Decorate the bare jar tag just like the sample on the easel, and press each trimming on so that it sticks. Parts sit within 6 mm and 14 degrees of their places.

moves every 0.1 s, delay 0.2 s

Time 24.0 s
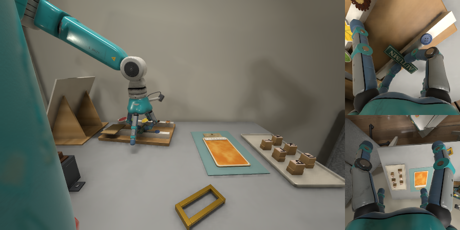C519 R569500282499600500434499575126t500427623i572500623m500572623r428500623e603457218 L472553362502600508599500486014t500514610i583500619m500487609r416500618e410464345 E549519

Lt500492495m500512493
hold
L502496498t500494495m500509494
L509489496500502500500t500495496m500508495
L520484492499505500500t500496497m500506496
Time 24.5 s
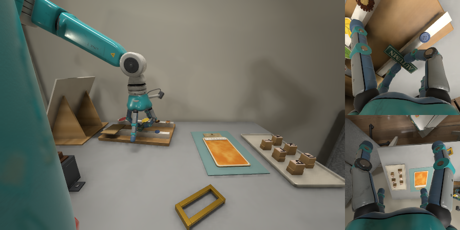C519 R569500282499600500434499575126t500427623i572500623m500572623r428500623e603457218 L472551362502600508599500486013t500513611i585500618m500487610r419500620e409463345 E549519

L532484488499510500500t500497497m500505497
L540487484499516500500e528506515
L547491481499523501500i501500499m500504497r495500497e537507518
L551493480498527501500t500497498i502500499r494500496
L551496480498528501500t500498499m500503498
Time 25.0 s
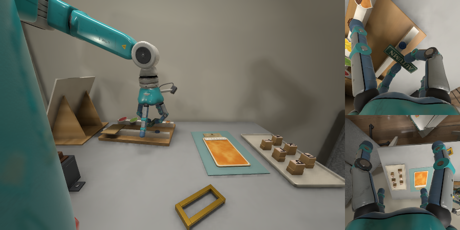C519 R569500282499600500434499575126t500427623i572500623m500572623r428500623e603457218 L484545357502600506596500472013t500514611i585500618m500487610r419500620e417464349 E549519

L551498480498528501500i500500499r495500497
L551500479499528501500i501500499
L551502479499528500500i501500499r496500497
L550505479499528501500i498500501r497500498
L548507480499528501500
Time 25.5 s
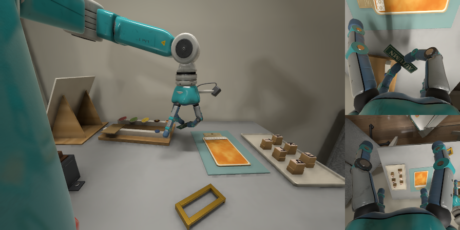C519 R569500282499600500434499575126t500427623i572500623m500572623r428500623e603456218 L515543345502600502565500424013t500514610i586500617m500487610r413500616e448472358 E549519

L544509482499528501500i498500501r500500499
L536512485500527501500r499500500e542510491
L525515489500524501500
L515513493500518501500r503500502
L505507497500509500500
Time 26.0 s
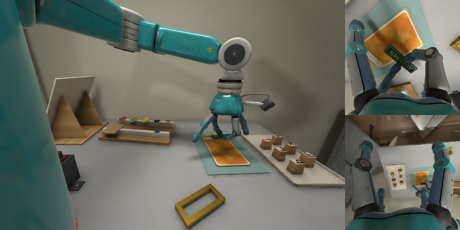C520 R569500282499600500434499575126t500427623i572500623m500572623r428500623e603456218 L537549337499600499523500403013t500514610i584500618m500487610r412500615e470478355 E549519

hold
hold
hold
L497509499501501497500
L495518499501501495500
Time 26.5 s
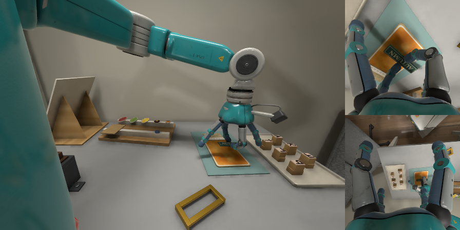C519 R569500282499600500434499575126t500427623i572500623m500572623r428500623e603457218 L541553335498600499507500400013t500514610i584500617m500487610r415500617e475480354 E549519

L495519500
L498514500500500498500
L500510499
L500506499
Lt500499500m500501500
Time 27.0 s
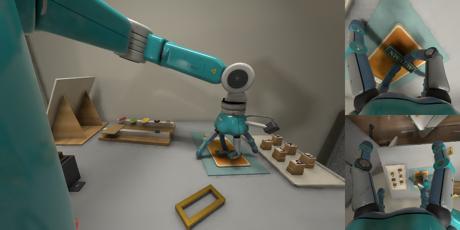C519 R569500282499600500434499575126t500427623i572500623m500572623r428500623e603457218 L540561335503600500506500400013t500514610i584500617m500487610r415500617e472485354 E549519

L499500500t500501500m500499500
Lt500503500m500498500
Lm500497500
hold
hold
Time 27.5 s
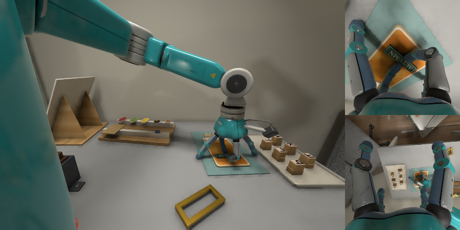C519 R569500282499600500434499575126t500427623i572500623m500572623r428500623e603457218 L540562336503600500506500400015t500514611i584500617m500486610r415500617e472486354 E549519

hold
L499493499
L500488500501500500500
L500489503505500501500i503500498r498500499
L500494506509500502500i507500495r493500495
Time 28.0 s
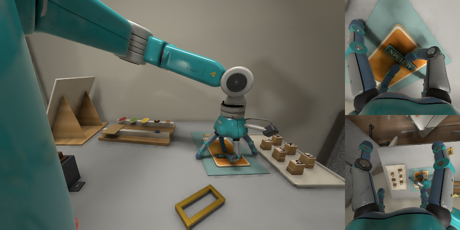C519 R569500282499600500434499575126t500427623i572500623m500572623r428500623e603457218 L540561335503600500506500400019t500516611i584500617m500484611r415500617e472485354 E549519

L500498508510500502500i509500494m500499500r492500494
L500501508509500502500i508500494r492500494
L500503504506500501500t500501501i506500495r494500495
L500505501i504500497
L499506500m500500501
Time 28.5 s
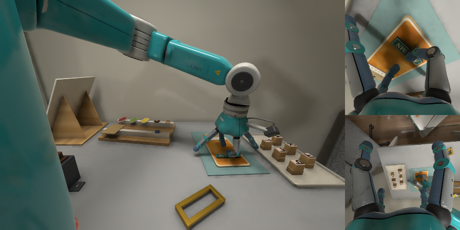C519 R569500282499600500434499575126t500427623i572500623m500572623r428500623e603457218 L540560340500599515506515401020t500517611i593500611m500483611r405500610e476483353 E549519

L499504500r498500498
L499503500
hold
hold
L496492502t500507503m500496500
L491481503t500517503m500487500
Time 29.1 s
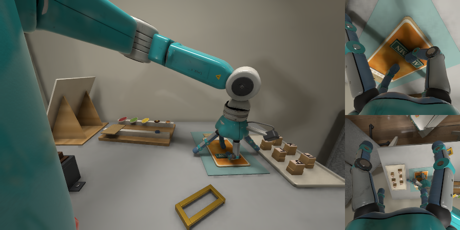C519 R569500282499600501434499575126t500427623i572500623m500572623r428500623e603457218 L540562340500599516506516401020t500516609i596500609m500483612r405500610e476484353 E549519

L481473505500501500500t500519504m500479507
L470471507499502500500t500520510m500477511
L460474511498502499500t500521510m500476510
L455478513498502499500m500483505
L451483513498503499500m500490502
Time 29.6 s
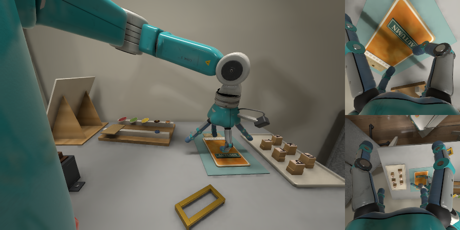C519 R569500282499600500434499575126t500427623i572500623m500572623r428500623e603457218 L532552342500599515504515401057t500535616i596500609m500465618r405500610e467477356 E549519

L450486513498503499500
L450489514497503500500
L450490514497503500500t500501500
L449492514498503499500t500501500
L449494514498502499500
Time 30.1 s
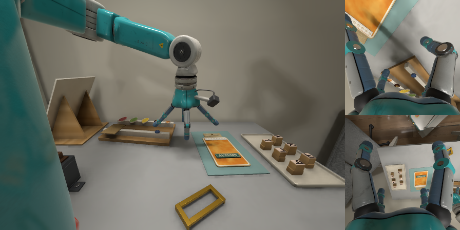C519 R569500282499600500434499575126t500427623i572500623m500572623r428500623e603457218 L507544349503599511499511401089t500551623i596500609m500448623r405500610e438469356 E549519

L449495515498502500500
L449496514498503500500
L449497514498503499500
L448499514498503499500
L448500515498503500500
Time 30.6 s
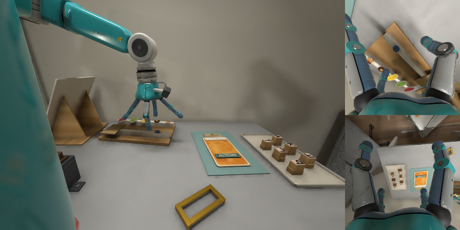C519 R569500282499600500434499575126t500427623i572500623m500572623r428500623e603457218 L477541357505600506494506400090t500551623i596500609m500448623r405500610e406459342 E549519

L449501515498503500500e475490473
L453503514498503500500
L458505512498503499500
L467507508498502500500
L477508506499502500500
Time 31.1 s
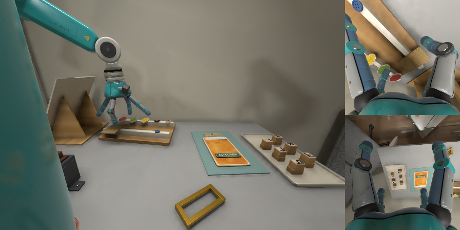C519 R569500282499600500434499575126t500427623i572500623m500572623r428500623e603457218 L453542364507600502489503401090t500551623i596500609m500448623r405500610e395454330 E549519

L488505503
hold
hold
hold
hold
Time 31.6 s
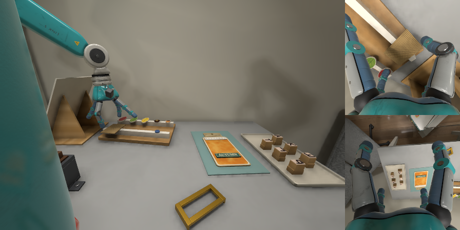C519 R569500282499600500434499575126t500427623i572500623m500572623r428500623e603456218 L442545366507600500486501401090t500551623i596500609m500448623r405500610e393452327 E549519

hold
L501500500499500500500
hold
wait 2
L500504498
L500510498500501499500
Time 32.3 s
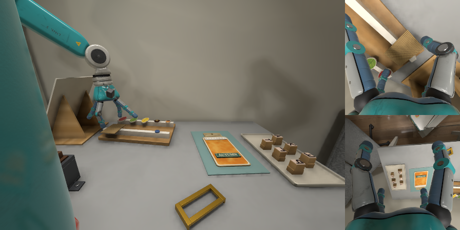C519 R569500282499600500434499575126t500427623i572500623m500572623r428500623e603457218 L443546366507600499486500401090t500551623i596500609m500448623r405500610e393453328 E549519

L500513499
L500513500
L499512500
L499509499
L500504499
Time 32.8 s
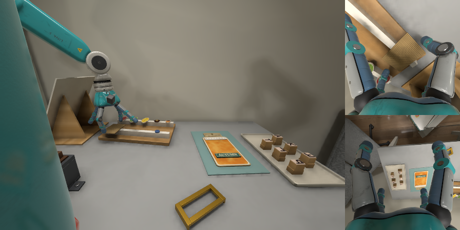C519 R569500282499600500434499575126t500427623i572500623m500572623r428500623e603457218 L443551366508600499485500401090t500551623i596500609m500448623r405500610e395454330 E549519

hold
hold
Lt500496500m500504500r499500499
Lt500495500m500505500
hold
Lm500505500
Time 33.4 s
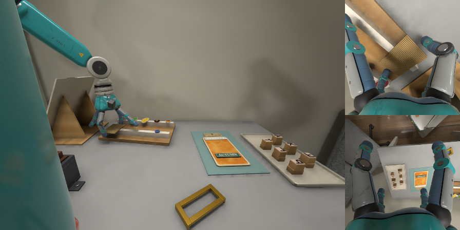C519 R569500282499600500434499575126t500427623i572500623m500572623r428500623e603457218 L443554366508600499485500401089t500551623i596500609m500449623r405500610e396455331 E549519

Lm500505500
Lt500498500m500500499
Lt500501500m500501500
Lt500496500i499500501m500506500r499500499
Lt500495500i496500503m500509500r502500502
Li495500504m500510499r504500503
Lt500495499i495500504m500510499r504500503
Li495500504r504500503
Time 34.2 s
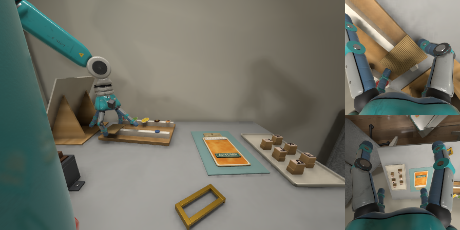C519 R569500282499600500434499575126t500427623i572500623m500572623r428500623e603457218 L443554366508600499485500401077t500544623i594500611m500454623r407500611e396455331 E549519

Lt500494499i495500504r505500503
Li495500504m500508499r505500504
Li497500502r505500503
hold
Li501500499r501500500
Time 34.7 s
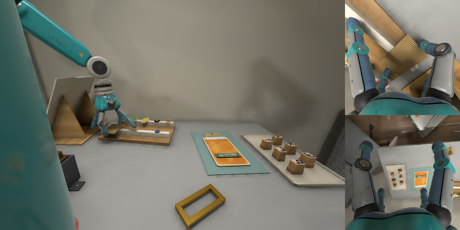C519 R569500282499600500434499575126t500427623i572500623m500572623r428500623e603457218 L443554366508600499485500401076t500545623i587500616m500455623r414500617e396455331 E549519

Lr502500501
hold
Lr503500502
hold
L499495500
L499491500
L500487499
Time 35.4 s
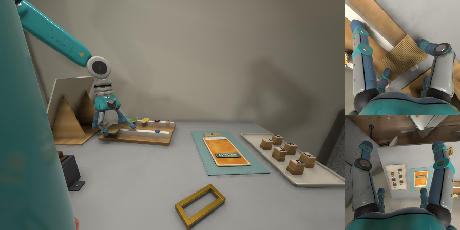C519 R569500282499600500434499575126t500427623i572500623m500572623r428500623e603457218 L443554366508600499485500401076t500545623i584500618m500455623r419500619e396455331 E549519

L500486499
L500490500
hold
hold
hold
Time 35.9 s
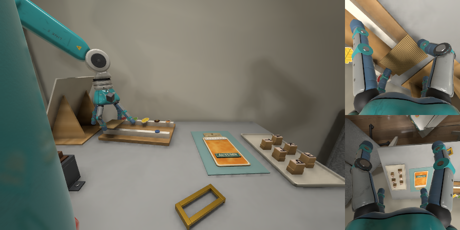C519 R569500282499600500434499575126t500427623i572500623m500572623r428500623e603457218 L443549366508600499485500401076t500545623i584500618m500455623r419500619e394453329 E549519

L508492498501499500500
L518485496501497500500
L530485493500491500500t500495500m500507500r499500499
L541489492499486500500i504500497
L549492491500480500500r498500499
L552494490500474500500r498500499
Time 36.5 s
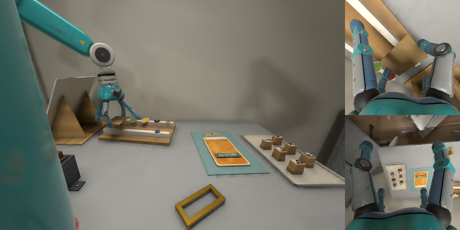C519 R569500282499600501434499575126t500427623i572500623m500572623r428500623e603457218 L450544365508600500492501400076t500545623i585500618m500455623r419500619e395453330 E549519

L553496488500472500500
L554498489500471500500i504500497
L554499489499471500500r499500499e544514529
L554500489499471499500e546511525
L554501489500472499500e550511522
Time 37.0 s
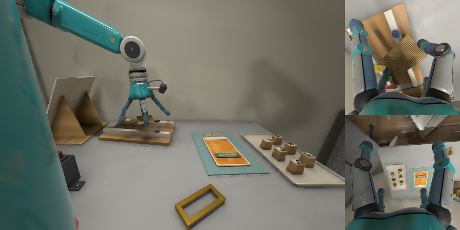C519 R569500282499600500434499575126t500427623i572500623m500572623r428500623e603456218 L481542359506600503541501409076t500545623i585500617m500455623r417500618e414462348 E549519

L553502489500472500500
L553503489500471500500
L553505489500471500500
L553506489500471500500
L552507489499472499500
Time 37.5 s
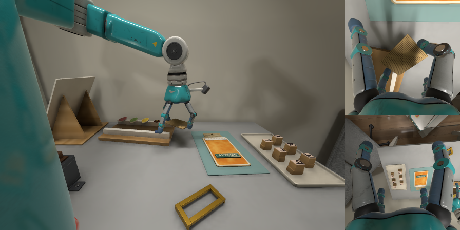C519 R569500282499600500434499575126t500427623i572500623m500572623r428500623e603457218 L510544354503600506582501443076t500545623i586500617m500455623r416500617e443469357 E549519

L547509490500472499500
L541511492500473500500
L530513494500476500500
L519513495500480499500e522508495
L508509497500488499500
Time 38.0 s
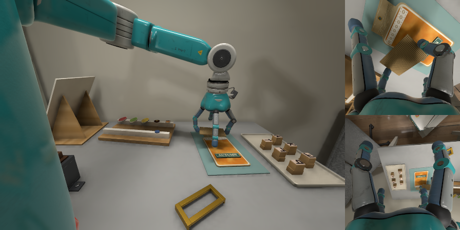C519 R569500282499600500434499575126t500427623i572500623m500572623r428500623e603457218 L534549350500600506599501486076t500545623i586500617m500455623r416500617e465476356 E549519

L502502499
hold
hold
L499498499500500500500
hold
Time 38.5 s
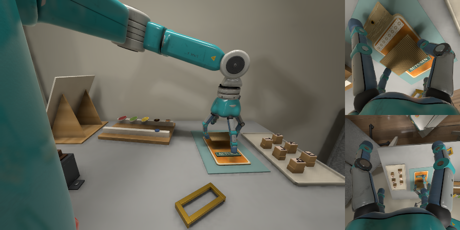C519 R569499282499600500434499575126t500427623i572500623m500572623r428500623e603456218 L539552349500600506600500505076t500545623i586500617m500455623r416500617e471477355 E549519

L500500499
L501504499501500500500
L501509499
L500511499501500500500
L499511499
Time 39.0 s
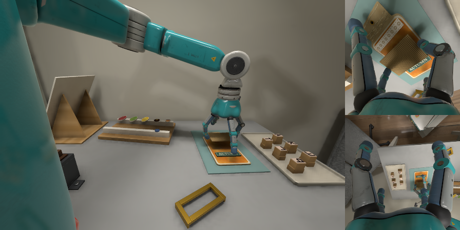C519 R569499282499600500434499575126t500427623i572500623m500572623r428500623e603456218 L540553349499600506600500505076t500545623i586500617m500455623r416500617e472478355 E549519

L499508499
L499504499t500498500i502500499m500503500
Lt500501500i501500500m500501500
Lt500502500m500499500
L500499500t500503500m500497500
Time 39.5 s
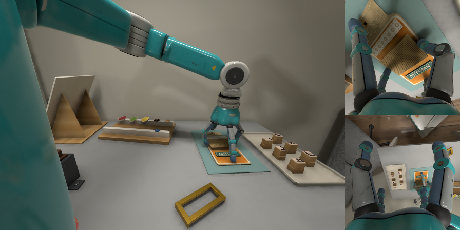C519 R569499282499600500434499575126t500427623i572500623m500572623r428500623e603456218 L539558349499600507600500505077t500545623i587500616m500455623r416500617e473480354 E549519

Lt500503500m500496500
Lm500496500
Li501500499
Lt500501500i502500498r498500499
Li505500496r493500496
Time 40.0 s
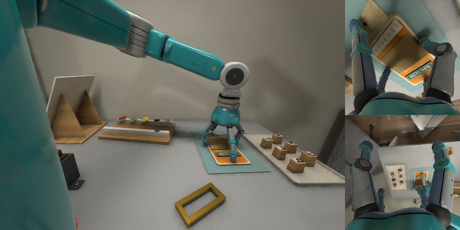C519 R569499282499600500434499575126t500427623i572500623m500572623r428500623e603456218 L540558349499600507600500505084t500549623i585500617m500452623r416500617e473480354 E549519

Li507500495r492500494
Lr492500494
Li511500492
Li507500494r494500495
Li506500495
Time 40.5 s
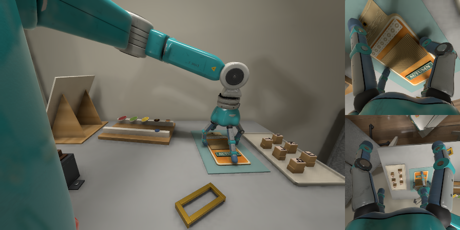C519 R569499282499600500434499575126t500427623i572500623m500572623r428500623e603456218 L540558349499600507600500505086t500549623i589500615m500450623r409500613e473480354 E549519

L499498499r497500497
Li502500498r498500498
hold
L499498500
Li503500497
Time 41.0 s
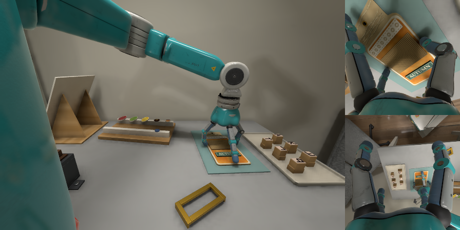C519 R569499282499600500434499575126t500427623i572500623m500572623r428500623e603456218 L540558349499600507600500505086t500549623i596500609m500450623r405500609e473480354 E549519

Li503500497
L499498499
L499495499i503500497
L501491500
L512492500
L523495500
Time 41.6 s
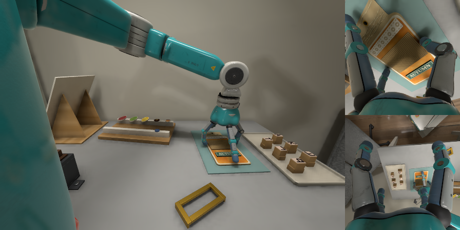C519 R569499282499600500434499575126t500427623i572500623m500572623r428500623e603456218 L539557349499600507600500505086t500549623i593500611m500450623r404500608e472479354 E549519

L529498500
L527500500
L516503499
L505505499
L499506500
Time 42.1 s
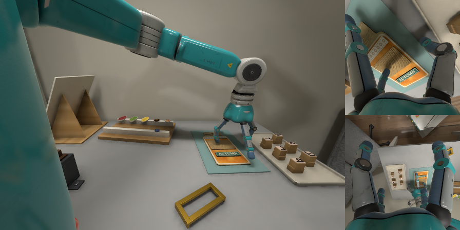C519 R569499282499600500434499575126t500427623i572500623m500572623r428500623e602456218 L551556349499600507600500505086t500549623i593500611m500450623r404500608e482481351 E549519

L499504500
hold
Lm500501500
hold
hold
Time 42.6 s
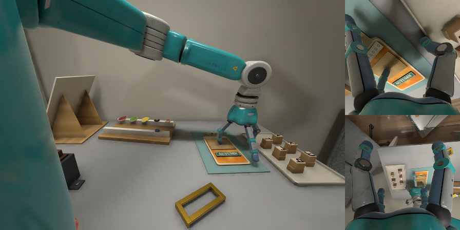C519 R569499282499600501434499575126t500427623i572500623m500572623r428500623e603456218 L552557349499600507600501505087t500549623i593500611m500449623r404500608e484483350 E549519

L495493501t500496500i503500497m500506501
L490483502m500507501
L480474504
L469472506500501499500t500497500
L459476509500503499500i503500497m500504500r501500501
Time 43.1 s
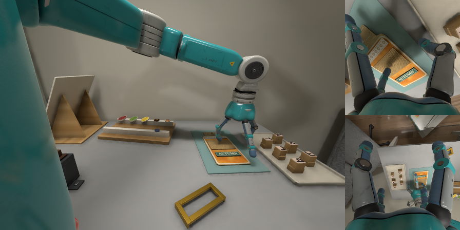C520 R569499282499600500434499575126t500427623i572500623m500572623r428500623e602456218 L548552350499600507600500505078t500546623i593500611m500455623r404500608e479479352 E549519

L453481510500503500500t500496499i501500499m500507499r505500504
L451485510500503500500t500499500i502500498m500500499r499500500
L450488510500503500500i502500498m500498500r499500499
L449491511500503500500i502500498
L449492511500503501500i502500498e453485497
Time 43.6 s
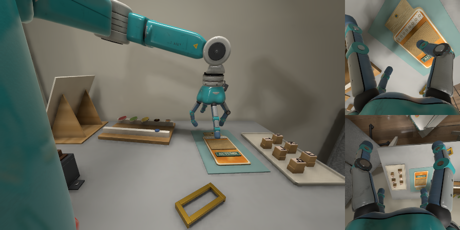C519 R569499282499600500434499575126t500427623i572500623m500572623r428500623e603456218 L526543354501600507600499500070t500543623i592500612m500459623r406500610e459472357 E549519

L449494511500503501500
L450496511500503500500
L449497511500503500500
L448499511500503500500
L449500511500503500500
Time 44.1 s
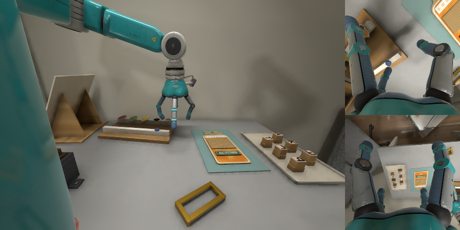C519 R569498282499600500434499575126t500427623i572500623m500572623r428500623e603456218 L499540360501600508600499495074t500544623i590500614m500457623r404500609e432464355 E549519

L450502511500503500500
L453504510501503500500
L458505508501503500500
L468508507500503501500
L478509505500502501500
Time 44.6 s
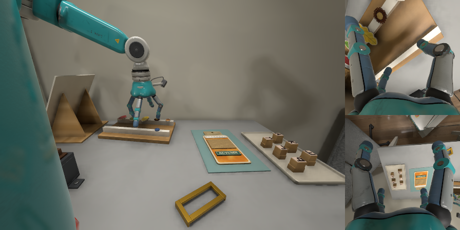C519 R569498282499600500434499575126t500427623i572500623m500572623r428500623e603456218 L473542366502600508599499489074t500544623i590500614m500457623r404500609e410460344 E549519

L489506503500501500500
L496501500
hold
hold
L501506500500500501500e506498506
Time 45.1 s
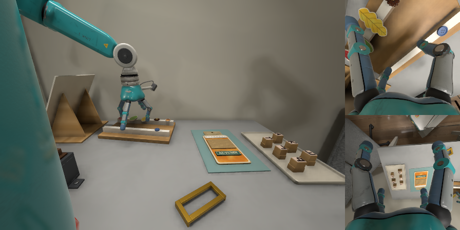C519 R569498282499600500434499575126t500427623i572500623m500572623r428500623e603456218 L465545368502600508599499486074t500544623i590500614m500457623r404500609e404458340 E549519

L502512500500501501500
L502515500
L500515500
L500509500
L499505498
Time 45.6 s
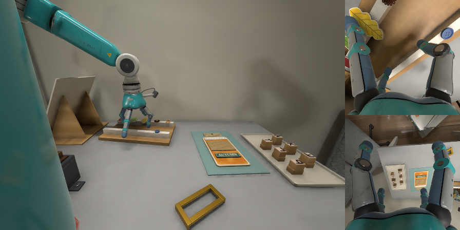C519 R569500282499600500434499575126t500427623i572500623m500572623r428500623e603457218 L465553368501600508599500485074t500544623i590500614m500457623r404500609e407461343 E549519

L498502494
L498500490
L498499489
L498499487
L498498486
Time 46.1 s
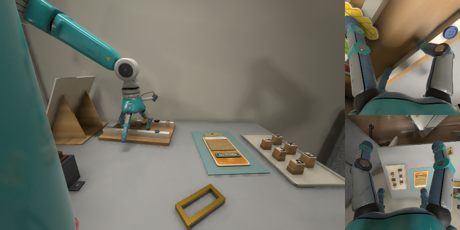C520 R569500282499600500434499575126t500427623i572500623m500572623r428500623e603456218 L465555366501600508599500486074t500544623i590500614m500457623r404500609e407461343 E549519

L497498486
L497498487
L498499487
L498499487
L498498488
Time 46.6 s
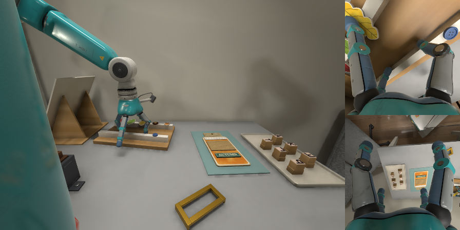C519 R569500282499600500434499575126t500427623i572500623m500572623r428500623e603456218 L464555359501600508599500485074t500544623i590500614m500456623r404500609e405460342 E549519

L498495493
L499490499
L500483502
L500479502
L500485501
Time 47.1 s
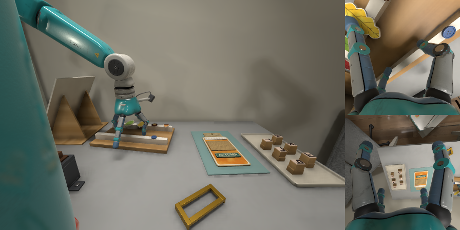C519 R569500282499600500434499575126t500427623i572500623m500572623r428500623e603456218 L464551356501600508599500486074t500544623i590500614m500456623r404500609e403459340 E549519

hold
hold
hold
hold
L496490503t500496497i506500495m500504497
L492482508499500500500t500491493m500512489
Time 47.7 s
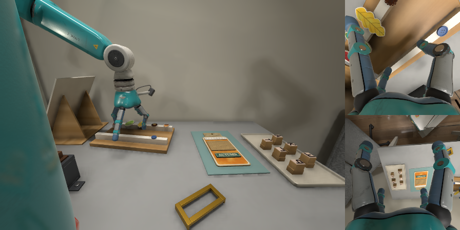C519 R569500282499600500434499575126t500427623i572500623m500572623r428500623e603456218 L464548356501600508599500485074t500544623i590500614m500456623r404500609e402458339 E549519

L483480517498499501500t500488489m500513489
L475484524497500501500t500489490m500511491
L469490530495500501500t500491494m500503496
L465496533493500501500t500495498i501500499m500503499
L467502531493500501500m500503500
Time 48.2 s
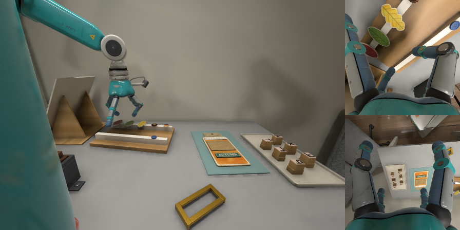C519 R569500282499600500434499575126t500427623i572500623m500572623r428500623e603456218 L455540365500600504599500486046t500530612i595500609m500470612r404500609e398455334 E549519

L471507527494500501500t500502503m500504499r501500501
L479511520494500502500t500505503i498500502m500506498r504500503
L487513512495500502500t500499499i501500499m500501500r499500500
L494508505
L498502501
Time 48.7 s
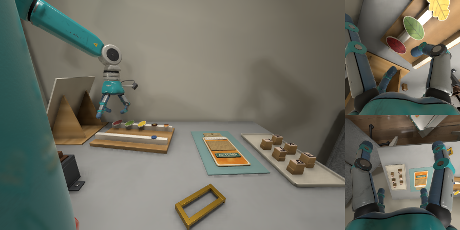C519 R569500282499600501434499575126t500427623i572500623m500572623r428500623e603456218 L441544378498600491599500486041t500530614i594500610m500475610r406500610e399456335 E549519

Li502500498
hold
L500501500
L501510500
L502519499499500499500i503500497
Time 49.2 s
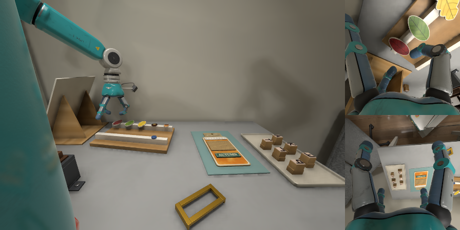C519 R569500282499600500434499575126t500427623i572500623m500572623r428500623e603456218 L440545379498599490599501486038t500526611i594500610m500474611r404500608e400457337 E549519

L502520499
L500516500
L499512499
L499508499i502500498
L500504499
